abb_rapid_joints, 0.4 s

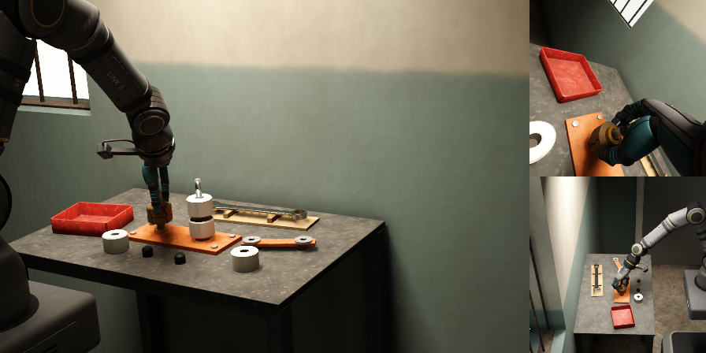R joints 23 21 23 116 42 17 -72, 505 45 863, 0 0 -100, 87 49 0, 38, tips 13 13 105, 20 64 106, 6 63 105. Torso joints 493. Base. Camera -609 -860 1319, 82 50 -28, 51 -86 -6
MoveAbsJ [23.2,20.8,22.5,116.3,42.3,17.2,-71.5], vmax, fine, tool0;
g_MoveTo 37.6;
Set_thumb [12.7,13.4,104.7];
Set_index [20.2,63.9,105.5];
Set_middle [5.5,63.3,105.4];
Set_torso [493.4];
Set_base [0.0,0.0,0.0];

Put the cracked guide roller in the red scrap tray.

MoveAbsJ [19.0,13.5,17.8,114.0,35.7,25.5,-61.2], vmax, fine, tool0;
g_MoveTo 23.0;
Set_thumb [12.7,25.6,102.6];
Set_index [19.4,56.8,104.6];
Set_middle [5.5,57.4,104.2];
Set_base [-0.1,0.0,0.0];
